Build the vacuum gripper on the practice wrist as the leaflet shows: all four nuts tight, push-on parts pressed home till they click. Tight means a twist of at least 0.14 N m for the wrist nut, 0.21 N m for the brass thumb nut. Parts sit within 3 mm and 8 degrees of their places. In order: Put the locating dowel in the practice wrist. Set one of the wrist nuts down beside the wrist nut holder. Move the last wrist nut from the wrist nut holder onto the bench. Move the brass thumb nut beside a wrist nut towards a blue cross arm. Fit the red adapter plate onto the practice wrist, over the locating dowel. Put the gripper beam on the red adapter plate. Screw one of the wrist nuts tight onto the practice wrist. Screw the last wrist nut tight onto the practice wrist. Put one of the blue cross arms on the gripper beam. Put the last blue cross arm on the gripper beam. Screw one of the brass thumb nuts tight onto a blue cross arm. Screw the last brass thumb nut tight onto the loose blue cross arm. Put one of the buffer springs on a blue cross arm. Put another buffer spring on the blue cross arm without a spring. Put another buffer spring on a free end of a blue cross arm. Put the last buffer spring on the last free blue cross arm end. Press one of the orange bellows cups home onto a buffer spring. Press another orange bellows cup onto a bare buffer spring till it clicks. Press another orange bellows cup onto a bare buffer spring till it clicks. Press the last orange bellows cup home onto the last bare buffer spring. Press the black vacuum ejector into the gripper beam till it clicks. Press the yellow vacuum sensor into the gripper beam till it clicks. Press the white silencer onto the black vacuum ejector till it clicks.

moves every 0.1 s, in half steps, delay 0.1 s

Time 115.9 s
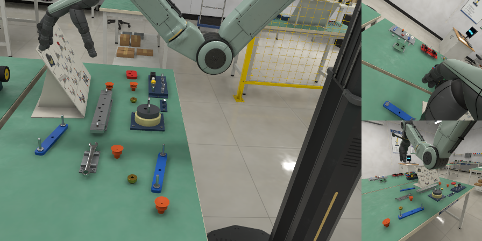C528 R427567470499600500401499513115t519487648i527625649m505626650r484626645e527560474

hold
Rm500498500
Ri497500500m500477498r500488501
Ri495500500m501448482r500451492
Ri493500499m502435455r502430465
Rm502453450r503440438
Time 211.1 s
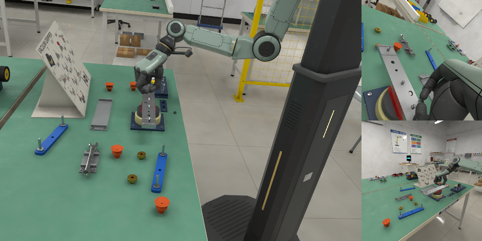C528 R479626538497600497426495433001t522541629i525568631m508554576r487551567e585570550

hold
R500500500499500498500
hold
R500500500
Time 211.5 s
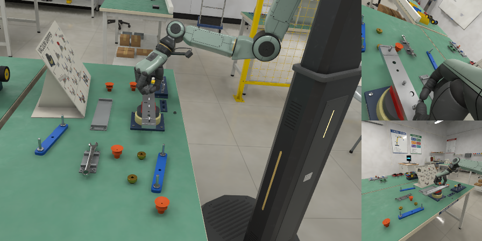C528 R479626538497600496427495432001t522541629i525568631m508554576r487551567e584570550

R502502499
R502508499
R502516499501500502500
R500518500
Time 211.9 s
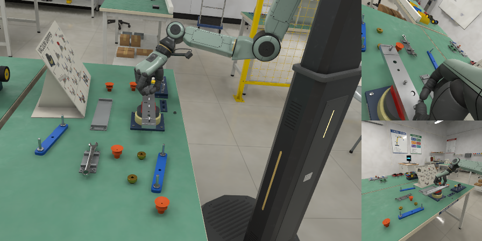C528 R479628538497600496427495432001t522541629i525568631m508554576r487551567e584570550

R502514499
R500508500
hold
hold
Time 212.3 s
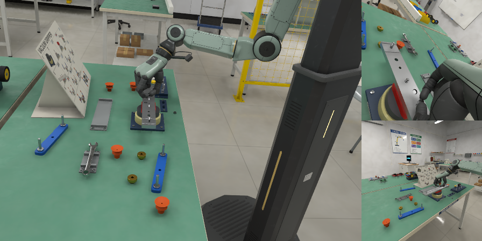C528 R479630538496600497427495432001t522541628i525568631m508554576r487551567e585570550

hold
R501504502500528500500t502507498i501492496m500499501r500501501
R502506503502554499500t502511496i502489494
R504506502502558499500
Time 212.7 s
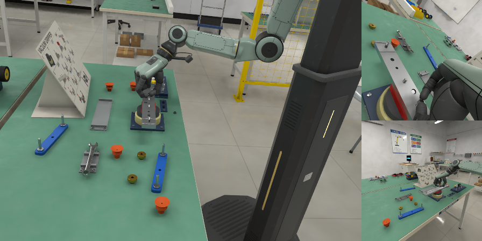C528 R479630538496600497418495444001t522541628i524568631m508554577r487551568e587570550

R503506501500554500500m500500499
R503506501500550500500t502511495i502489494r500500499
R500500500501548502500
R500500500501546502500
